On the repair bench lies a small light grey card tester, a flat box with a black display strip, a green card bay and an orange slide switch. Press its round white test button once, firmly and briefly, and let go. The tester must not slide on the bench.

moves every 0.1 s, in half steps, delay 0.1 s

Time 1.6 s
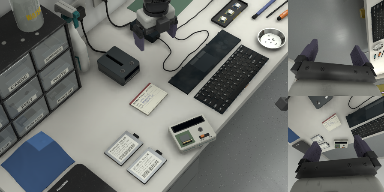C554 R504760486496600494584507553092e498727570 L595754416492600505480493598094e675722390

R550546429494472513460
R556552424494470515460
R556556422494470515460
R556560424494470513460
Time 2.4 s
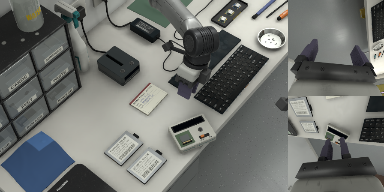C554 R526784455481596480552527581020e503742541 L595753416492600505480493598094e675722390

R531564453494474513500
R524556465495478511500
R516542477496484507500
R507530488499490504500
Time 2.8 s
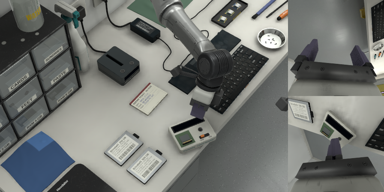C554 R532797445477594473533533588000e508748532 L595753416492600505480493598094e675722390

R503516495499496502500
R501506498
hold
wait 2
R498502499
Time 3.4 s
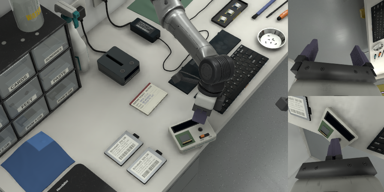C554 R533800444476593472530534589000e509750531 L595753416492600505480493598094e675722390

R495506497
R495508497
R495508497
R495508495
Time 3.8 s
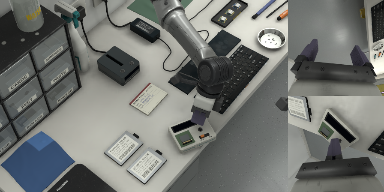C554 R532801443476593472530534589000e510750530 L595753416492600505480493598094e675722390

R493510494
R495510497
R497510497
R497510497
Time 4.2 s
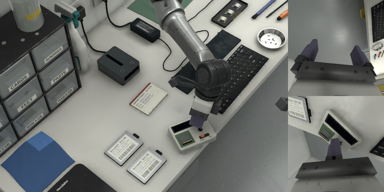C554 R531803442476593472530534589000e510751530 L595753416492600505480493598094e675722390

R497510497
R498510499
R498510499
R500512500
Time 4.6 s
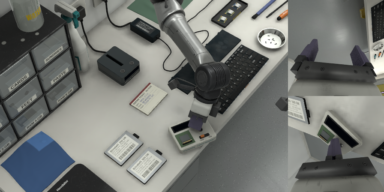C554 R530805442476593472530534589000e510752530 L595753416492600505480493598094e675722390

R500512500
R500510500
R500510500
R500510500
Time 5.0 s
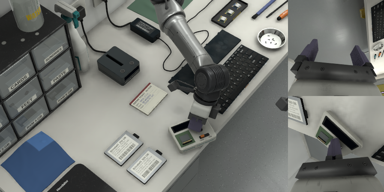C554 R530807442476593472530534589000e511753530 L595753416492600505480493598094e675722390

R500512500
R500500500
hold
hold
hold
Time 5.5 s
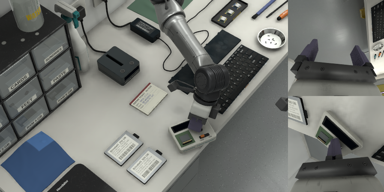C554 R530807442477593472530534589000e511753530 L595754416492600505480493598094e675722390

hold
hold
R500488500
R500474500500500500540
R501456502500500500540
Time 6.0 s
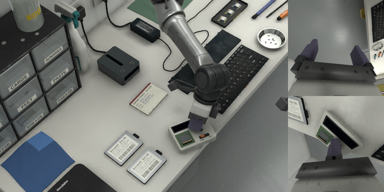C554 R530806442476593472530534589000e511753530 L595753416492600505480493598094e675722390

R505444505500500500540
R510434511499500502540
R514434518500500500540
R517436521500500500540
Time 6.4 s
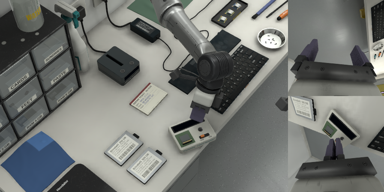C554 R532794444476593472530535589009e508748530 L595753416492600505480493598094e675722390

R518442519500500500540
R514452516500500500540
R511462513500500500540
R508472508500500500540
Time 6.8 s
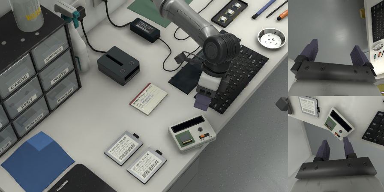C554 R535782448476593472530535589045e506743532 L595753416492600505480493598094e675722390

R505482505500500500540
R503492503500500500535
hold
hold
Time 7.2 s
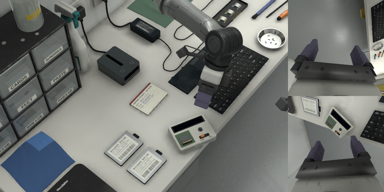C554 R536779449476593471530535589081e505741532 L595753416492600505480493598094e675722390

hold
hold
hold
hold
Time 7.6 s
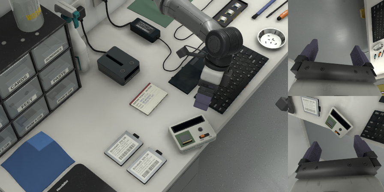C554 R536779449476593471530535589094e505741532 L595753416492600505480493598094e675722390

hold
hold
hold
hold
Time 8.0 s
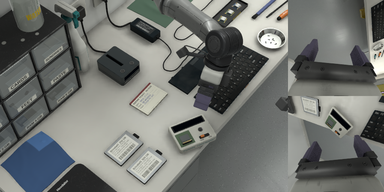C554 R536779449476593471530535589094e505741532 L595753416492600505480493598094e675722390

hold
hold
hold
hold
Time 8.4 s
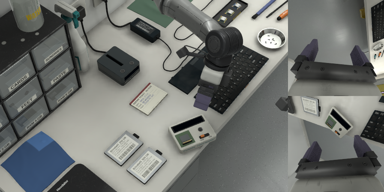C554 R536779449476593471530535589094e505741532 L595753416492600505480493598094e675722390

done
